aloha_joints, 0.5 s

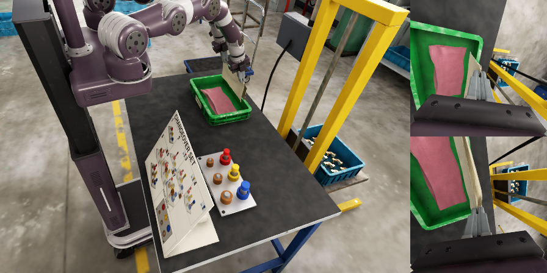R joints -20 85 -10 62 -19 27 133, 629 -12 1003, 32 -4 -95, 94 -12 32, 3. L joints 2 85 -12 66 7 23 -105, 656 198 1001, 31 -4 -95, 94 -12 31, 3. Torso joints 947. Base. Camera -57 -879 1660, 36 62 -70, 89 -45 5
[0.034, 1.489, -0.209, 1.144, 0.129, 0.404, -1.838, 0.03, -0.356, 1.482, -0.173, 1.088, -0.325, 0.474, 2.321, 0.03, 0.947, 0.000, 0.000, 0.000]

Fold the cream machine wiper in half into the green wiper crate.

[0.040, 1.646, -0.170, 1.017, 0.133, 0.330, -1.844, 0.01, -0.371, 1.682, -0.152, 0.893, -0.376, 0.460, 2.380, 0.01, 0.948, 0.000, 0.000, 0.000]
